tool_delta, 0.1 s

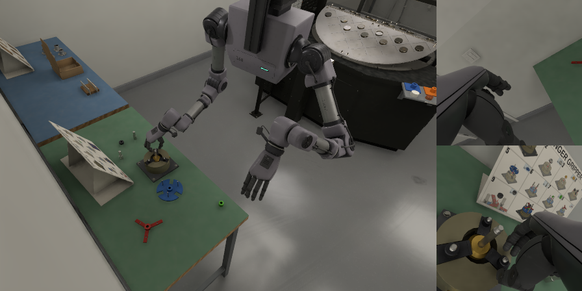R -286 1100 1007, -4 100 7, -92 -1 -39, 30, tips 15 25 124, 22 70 125, 5 70 125, -11 40 66, -27 37 60. L 172 784 569, 0 100 0, 61 0 80, 96, tips 15 12 123, 26 -105 124, 5 -106 125, -16 -106 122, -40 -102 103. Base. Camera 1193, 4 72 69, 100 -5 0

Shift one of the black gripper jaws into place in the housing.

R501500508500500500501t500499500i500501500m500501500r500500500l500500500 L500500500 B500500500
